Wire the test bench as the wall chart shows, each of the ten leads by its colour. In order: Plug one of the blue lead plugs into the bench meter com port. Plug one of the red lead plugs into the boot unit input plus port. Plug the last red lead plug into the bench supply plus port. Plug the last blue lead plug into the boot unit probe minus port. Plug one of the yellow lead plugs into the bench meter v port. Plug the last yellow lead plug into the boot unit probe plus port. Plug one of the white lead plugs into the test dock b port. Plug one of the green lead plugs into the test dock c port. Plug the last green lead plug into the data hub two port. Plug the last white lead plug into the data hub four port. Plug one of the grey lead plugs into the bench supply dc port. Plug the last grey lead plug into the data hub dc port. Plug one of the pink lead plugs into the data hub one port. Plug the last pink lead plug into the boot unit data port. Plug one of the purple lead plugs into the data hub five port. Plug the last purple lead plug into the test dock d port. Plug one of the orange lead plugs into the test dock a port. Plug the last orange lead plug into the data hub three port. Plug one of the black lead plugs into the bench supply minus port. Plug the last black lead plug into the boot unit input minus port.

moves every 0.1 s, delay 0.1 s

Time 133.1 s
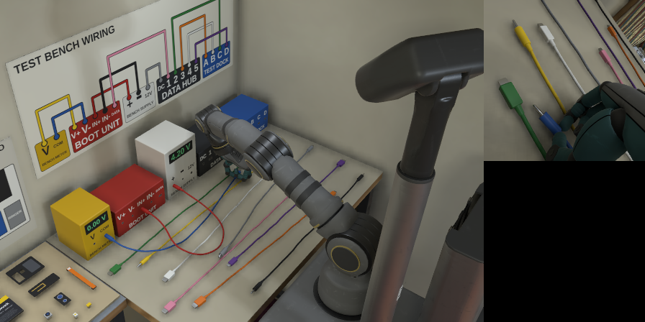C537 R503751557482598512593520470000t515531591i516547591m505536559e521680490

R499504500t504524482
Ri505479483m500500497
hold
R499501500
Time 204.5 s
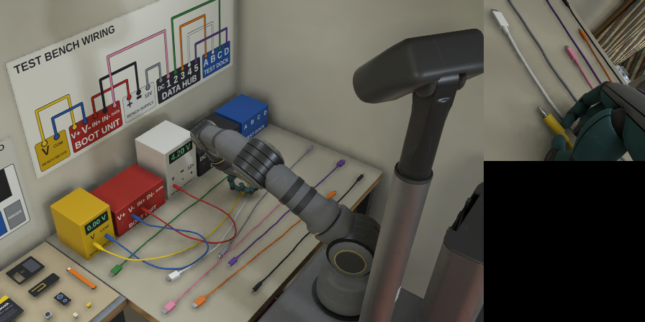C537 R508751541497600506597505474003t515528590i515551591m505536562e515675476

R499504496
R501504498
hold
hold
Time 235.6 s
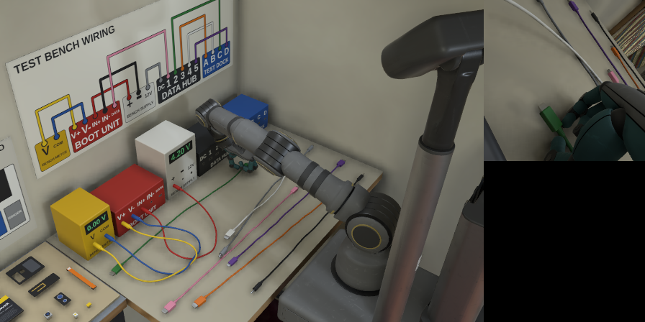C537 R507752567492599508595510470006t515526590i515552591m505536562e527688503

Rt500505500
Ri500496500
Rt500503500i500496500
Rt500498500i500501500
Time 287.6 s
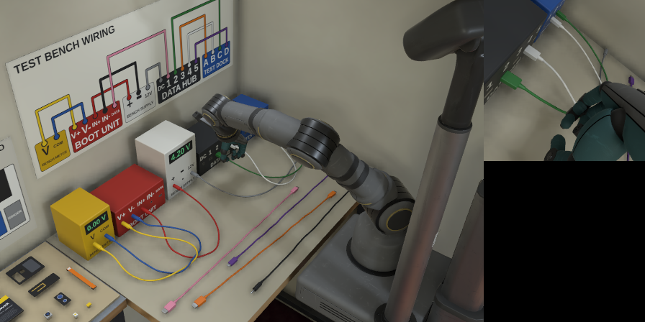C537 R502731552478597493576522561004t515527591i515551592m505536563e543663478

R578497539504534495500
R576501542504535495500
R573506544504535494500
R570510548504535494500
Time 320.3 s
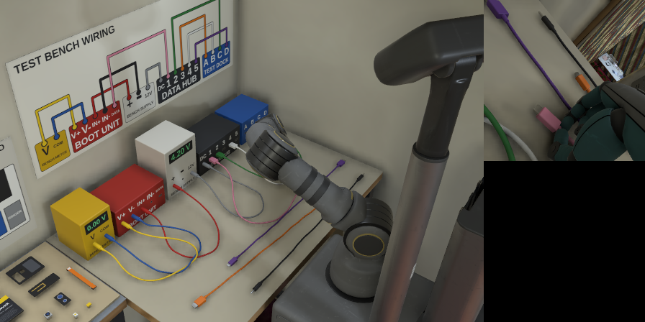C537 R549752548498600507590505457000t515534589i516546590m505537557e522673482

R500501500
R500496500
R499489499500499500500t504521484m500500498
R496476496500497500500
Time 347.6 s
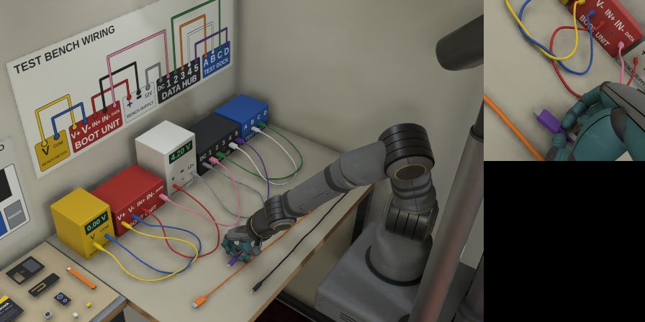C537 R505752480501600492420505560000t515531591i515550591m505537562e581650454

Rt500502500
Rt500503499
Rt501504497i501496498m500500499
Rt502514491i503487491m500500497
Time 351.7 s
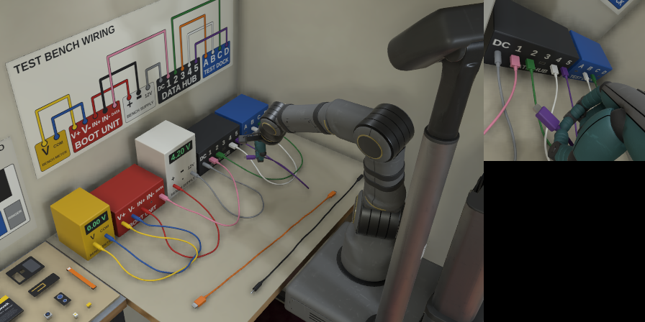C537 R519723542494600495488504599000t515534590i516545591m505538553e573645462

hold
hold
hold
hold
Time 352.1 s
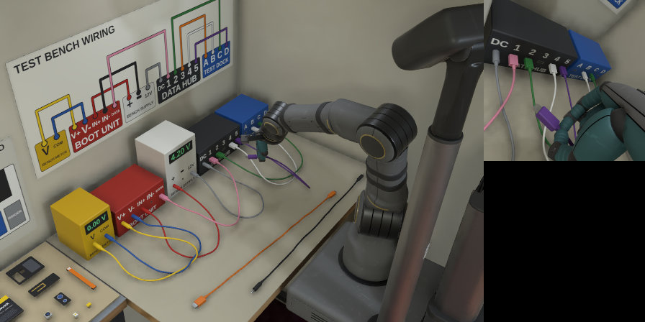C537 R520722542494600495488504599000t515534590i516545591m505538553e574645462

R500499502500500499500
R502495508500502493500
R505490515501505486500
R508486521501507480500
R509481526502509477500
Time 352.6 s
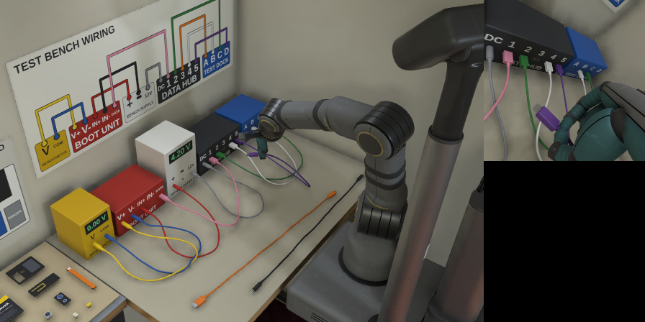C537 R521721545502600496491504599000t515534590i516545591m505538553e573645464

R510479528502510476500e472505521
R513477537501512474500e446517512
R518479548500516471500
R523488560497520472500
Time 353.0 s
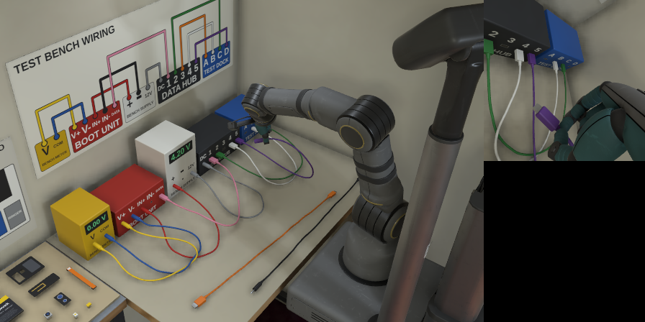C537 R525714554527596497503503600000t515534590i516545591m505538553e565646471

R528498570496524477500
R532511575497526488500
R534522577500527500500
R534532574505526512500
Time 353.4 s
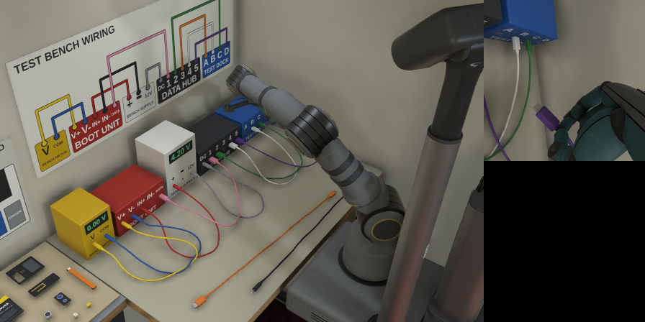C537 R534713576545588483531503595000t515534590i516545591m505538553e540662488

R534540570510524521500
R531545563516522528500
R528548555520520531500
R524545546521517530500
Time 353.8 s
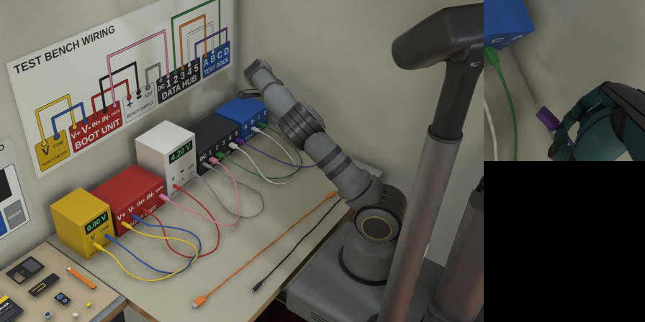C537 R542727596519597485553503585000t515534590i516545591m505538553e540669504

R519539537520514526500
R514527525515510519500
hold
R504505506
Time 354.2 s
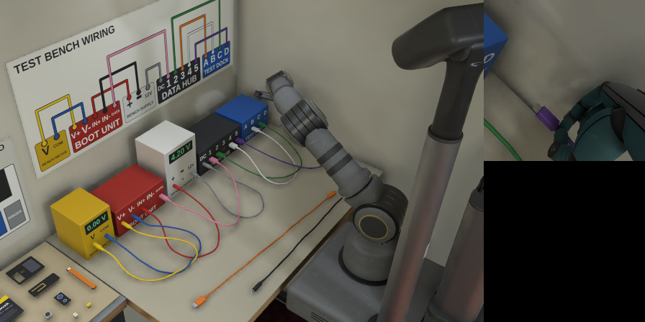C537 R546737606496600499562503578000t515534590i516545591m505538553e541670508

hold
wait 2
R500499501501500500500
hold
R498500502
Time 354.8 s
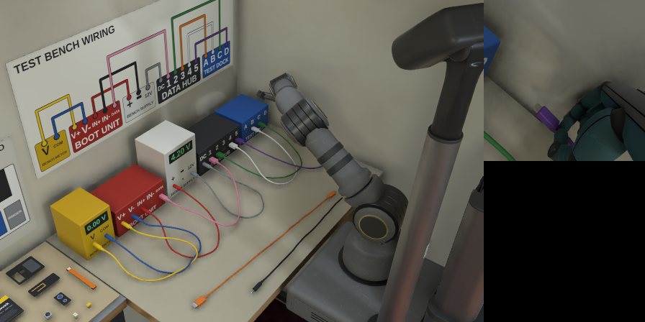C537 R546738607493600502563502578000t515534590i516545591m505538553e542670508

R492505506501498498500
R484509512502495497500
R476514518503493495500
R471515521503493495500
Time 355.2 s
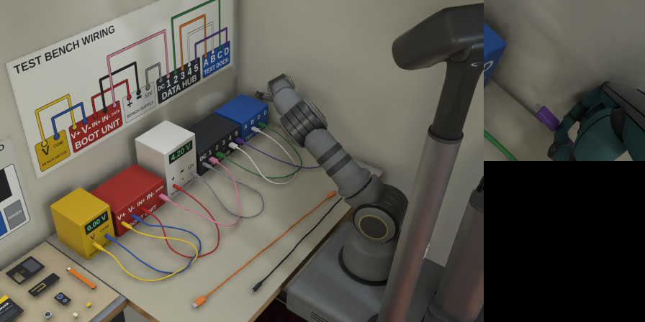C537 R544739608495600503562501579000t515534590i516545591m505538553e541672509

R474512519
R480508515502497498500
R487503510
R490501507
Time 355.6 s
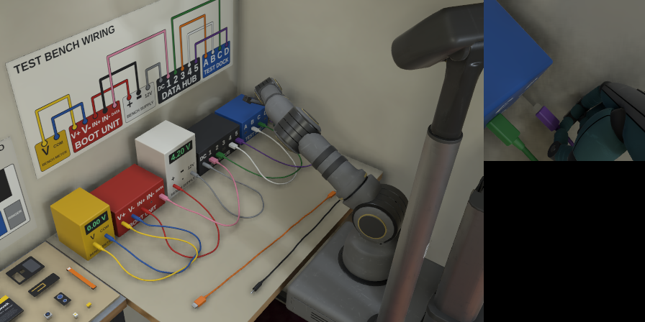C537 R537742614499600506557496582000t515534590i516545591m505538553e539679513

R493500505
R495500504
R496500504
R496499503
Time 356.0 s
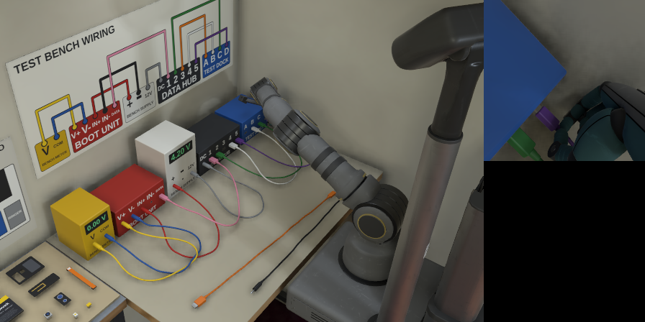C537 R534743616499600506556495582000t515534590i516545591m505538553e539682515

R495499503
R495499503
hold
R496500503
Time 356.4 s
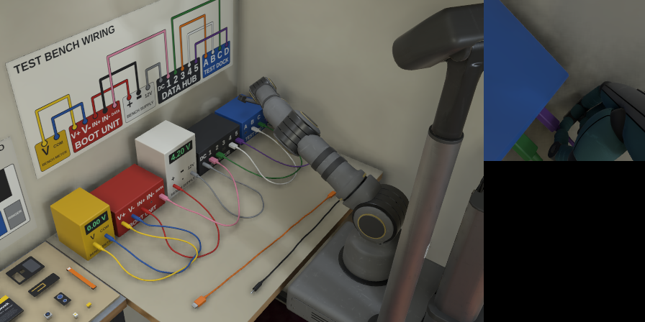C537 R533743616499600506557495582000t515534590i516545591m505538553e539683515

hold
hold
hold
R495500503
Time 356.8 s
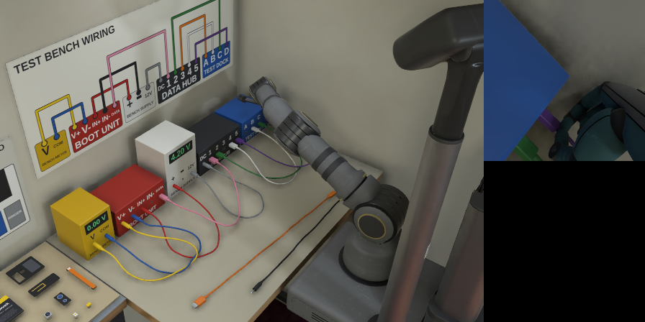C537 R533743617499600506557495582000t514534590i516545591m505538553e539683516

R495500503
hold
hold
hold
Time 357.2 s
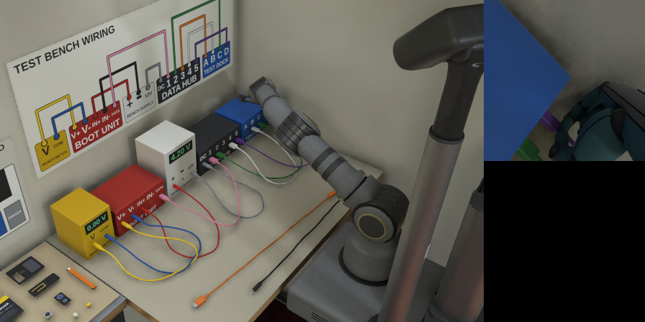C537 R533743617499600506557495582000t514534590i516545591m505538553e539683516

R493500502500503500500
R491500502500506500500
R490500502500507500500
R489500503
hold
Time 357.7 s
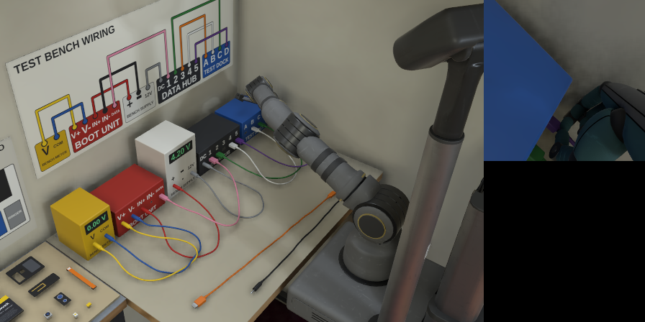C537 R532743617499600506561495579000t514534590i516545591m505538553e539685517

Rt505522484i505479483
R496500501500497500500
R499500500500495500500
R501500499500493500500t506522483i506478482
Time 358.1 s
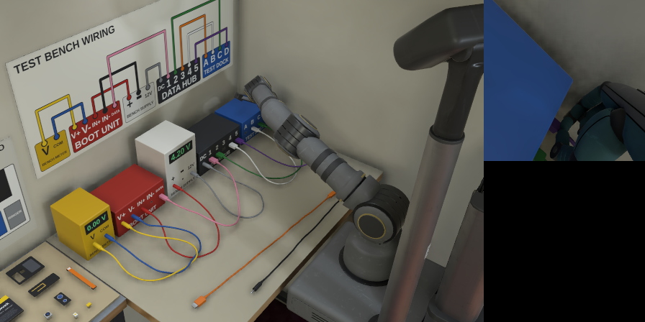C537 R532743617499600506562495579000t513535590i516546592m505538553e539686517

R503500499500493500500
R503500499
hold
hold
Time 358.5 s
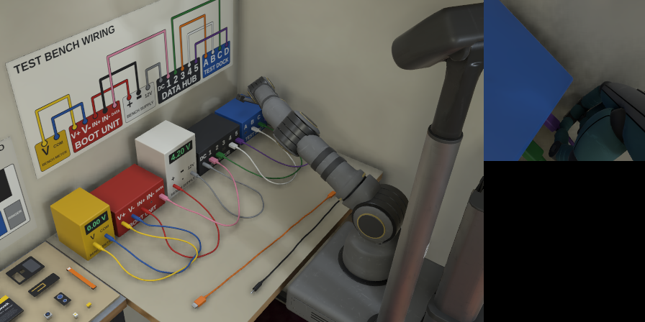C537 R532743617499600507556495582000t515535590i516545592m505538553e539683516

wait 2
Rt504520484i505480483m500500501
Rt502510492i503489492m500499504
Rt500498498i500501498m500501506
Rt499493500i499506500m500499508
Rt499493501i499507500
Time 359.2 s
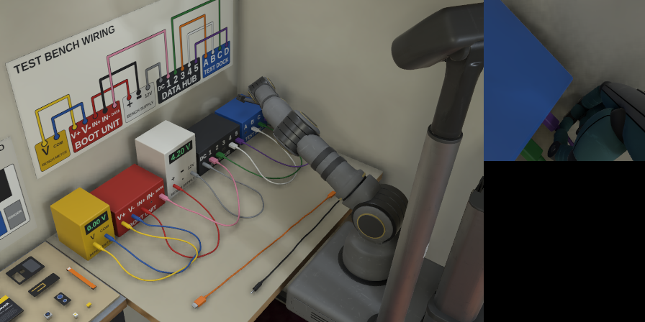C537 R532743617499600506556495583000t515534590i516546591m505537556e539683516

Ri499506501
Rt500498501i499505501m500500502
hold
R503498500t501499500
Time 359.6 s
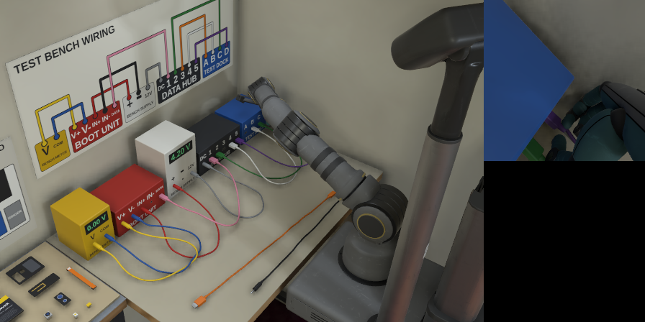C537 R532743617499600506556495583003t514528591i515551591m505537562e539683515

R504496500
R506489498500501500500
R509479495500502500500
R514471483500508501500t500501500
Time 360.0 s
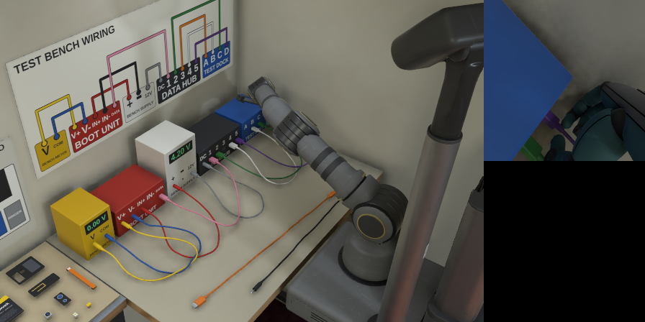C537 R532742616499600506556495583004t515527590i515551591m505537563e539682515

R520468464499519501500
R525472444498530502500i500502501e488476459
R527477429498539502500i500499500
R529482422498544502500i500498500
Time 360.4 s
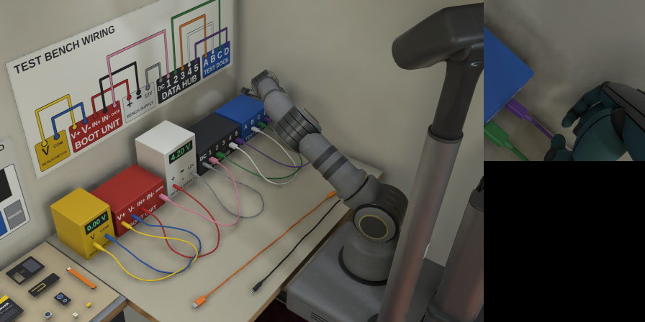C537 R538734608499600506567496574005t515528590i515554592m505537563e538675508

R531487418498546502500
R532493417498547502500i500498500
R532498416498548502500
R532504416499548502500
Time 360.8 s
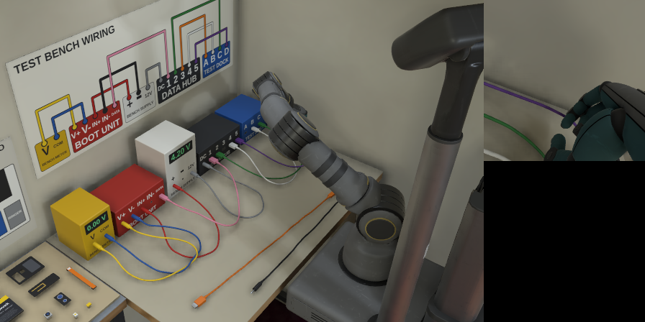C537 R548729581498600506595500531004t515528590i515552592m505537563e534668490

R532509416499548502500
R532514416499547502500
R532519416499547502500e499497464
R530522421499544502500
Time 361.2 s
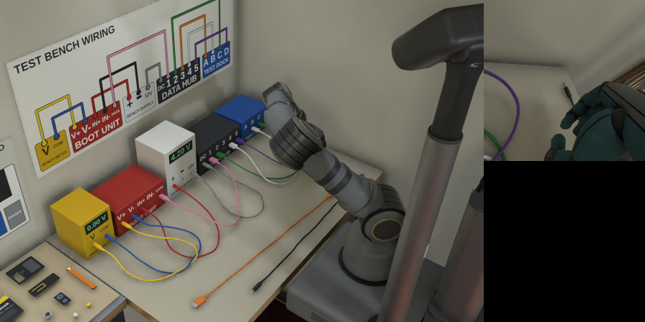C537 R557732556497600507598504482003t515528590i515551592m505537563e535666478

R526522431499539501500
R519518448500530501500
R512511469500519500500
R506505485
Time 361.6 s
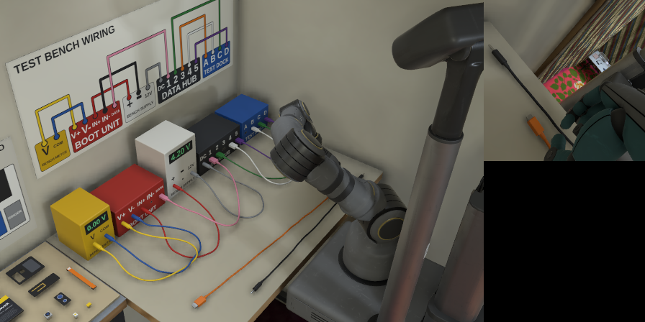C537 R565738538498600508586505449003t515528590i515551592m505537563e535666471

R503502495499504500500
hold
R500500500
hold
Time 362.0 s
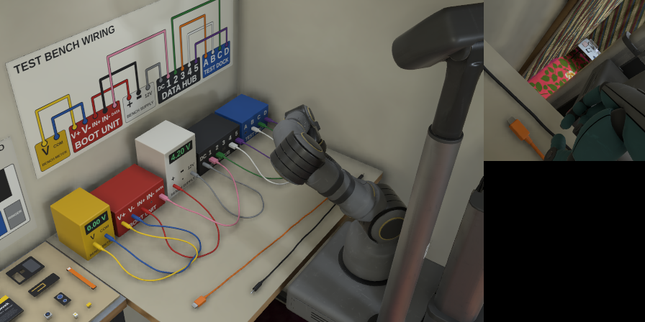C537 R566739534499600508581505442003t515528590i515551592m505537563e535666470

R500505502t500498500i500502499
R502516506
R503526508
R503533509500499500500
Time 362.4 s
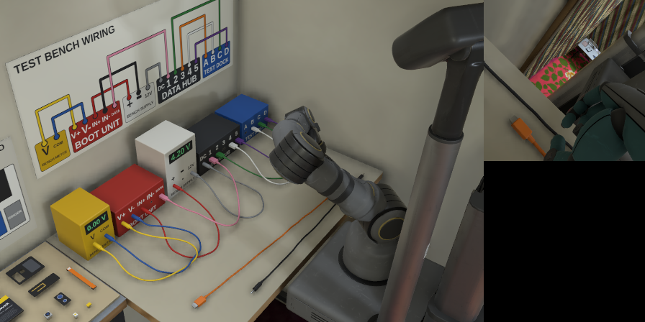C537 R566742534499600507581505442006t515527590i515553591m505537563e534666471

R503532507
R502527505
R501519502
hold
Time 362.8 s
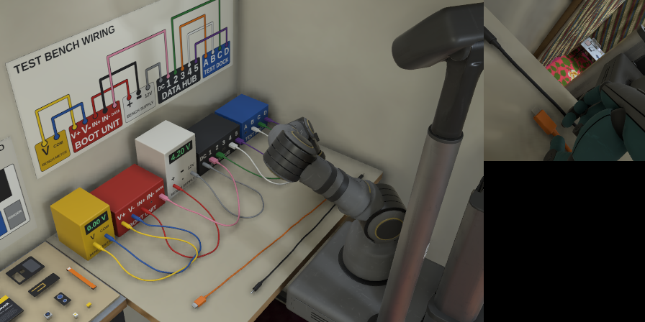C537 R567752536499600507582505442006t515526590i515553591m505537563e531670477

hold
Ri500500501
hold
hold
Rt500505500i500496501
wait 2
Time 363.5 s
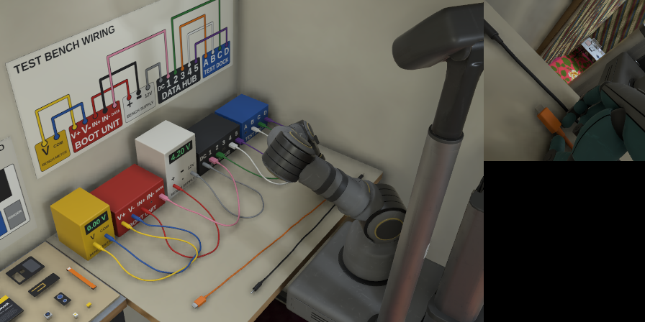C537 R567752536499600507581505442003t515528590i515552591m505537563e531670477

Rt500503500i501496500
Ri501495500
Rt500502500
Rt499503500i500495500
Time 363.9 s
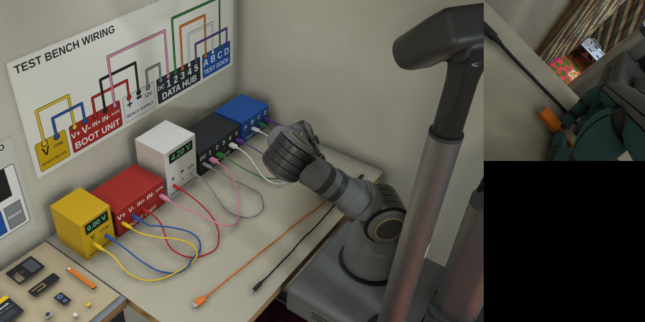C537 R567752536499600507581505442000t515532591i516549591m505537563e531670477

Rt499504500i500495500
Rt500498500i500497500
Rt502508495i502491495m500500499
R498503502t503517488i504484489m500500497
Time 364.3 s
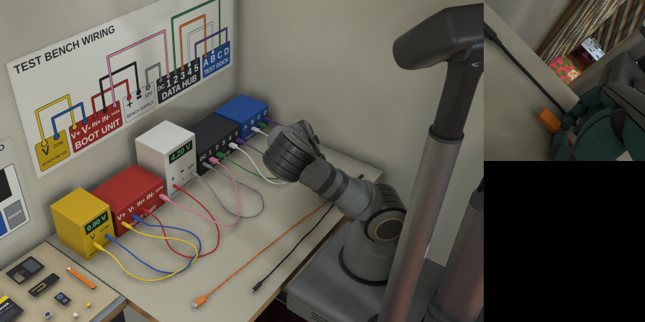C537 R568752536499600507581505442000t514532591i515548592m505537563e531670477

Rt504523482i505479483
Rt503521485i504481486m500500497
Ri505480485m500500497
Rt504521484
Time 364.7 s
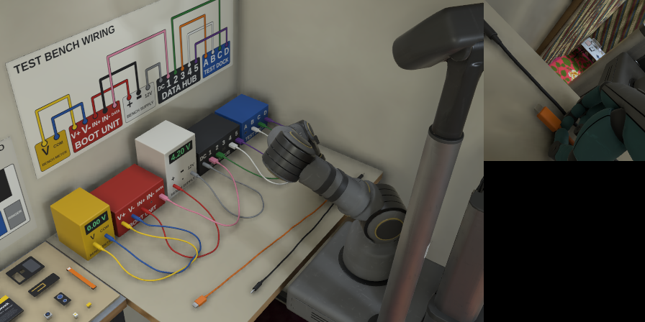C537 R567752536499600507582505442000t515535590i516546591m506537560e531670477

Ri505479484m500500497
R499499501
R499492501
R496482505500497500500m500500498
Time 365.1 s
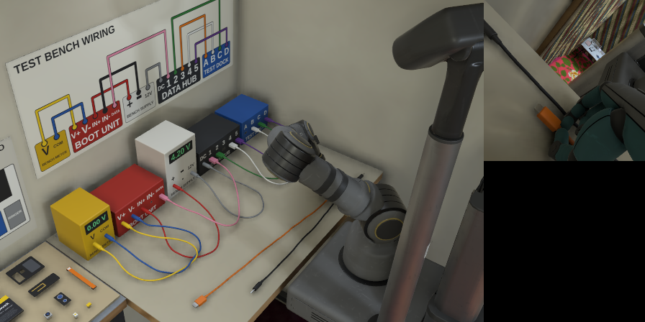C537 R567752536499600507582505442000t515535590i516546591m506537556e531670477

R491471513500490500500
R483464524500480500500
R474461536500469500500t504522483i505479483m500501498
R468462546500461499500
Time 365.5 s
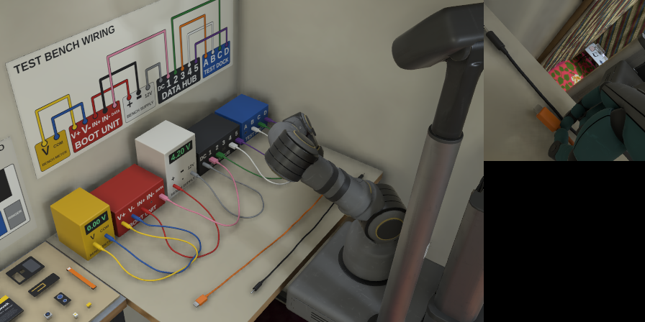C537 R565745539498600507586505449000t515535590i516546591m506537554e532668475

R464466551500456499500
R462473554501454498500
R461480554501453499500
R461487554501453499500
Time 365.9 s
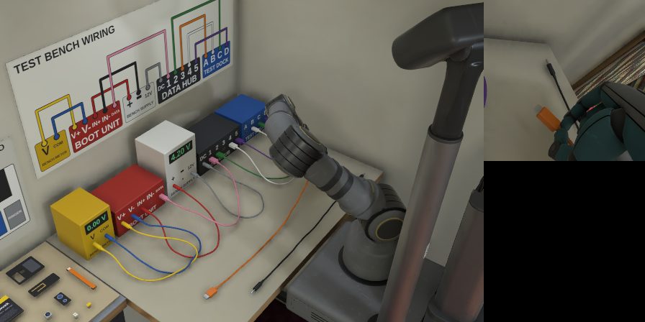C537 R553734555496600506600504495000t515535590i516546591m506538553e535665476

R461494554501453500500
R461502554501453500500
R461510555502453500500
R463515551502456500500
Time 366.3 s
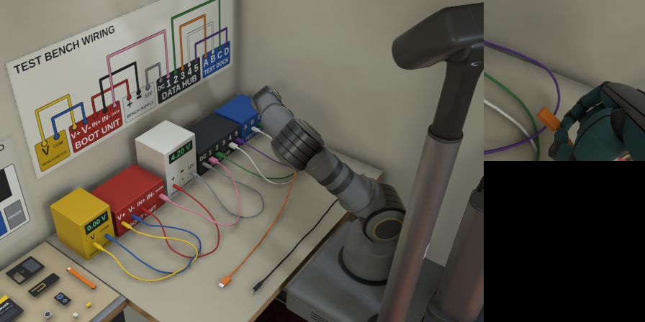C537 R541732571495600504590503543000t515535590i516546591m506538553e535665482

R468517545502461500500
R476514534501471500500
R486510521501482501500
hold
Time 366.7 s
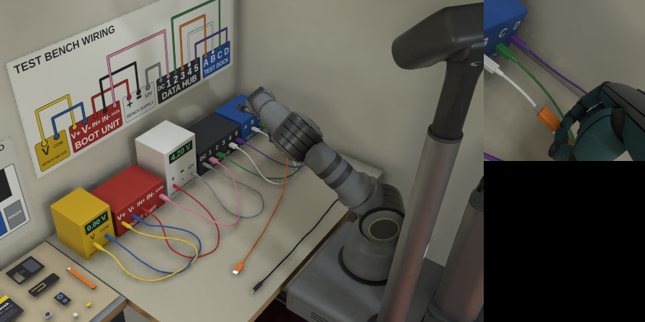C537 R532736583494600502569502573000t515535590i516546591m506538553e536666488

hold
hold
hold
hold
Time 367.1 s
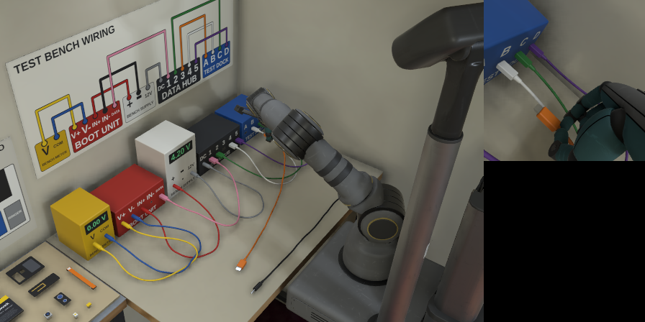C537 R530738586493600503563502578000t515535590i516546591m506538553e536666490

hold
hold
R501500500
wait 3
R493504505500498498500
R485508510501497497500
R475513517501495495500
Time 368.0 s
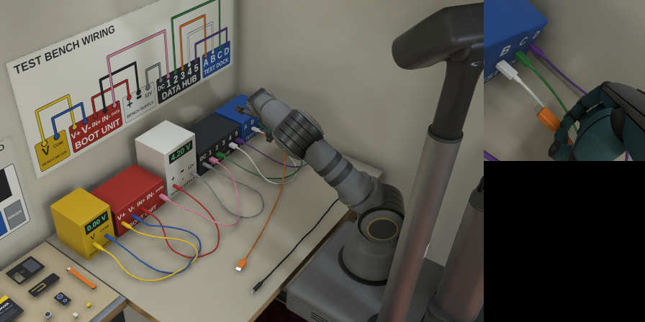C537 R530738586494600503563502578000t515535590i516546591m506538553e535667491

R470515521501495495500
R472513520501496496500
R478509516501497498500
R485505511
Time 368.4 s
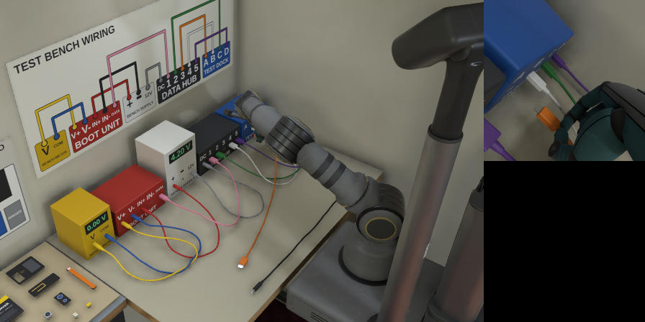C537 R523742591499600503559498581000t515535590i516546591m506538553e532673495

R490502508
R493500506
R495500505
R496500504
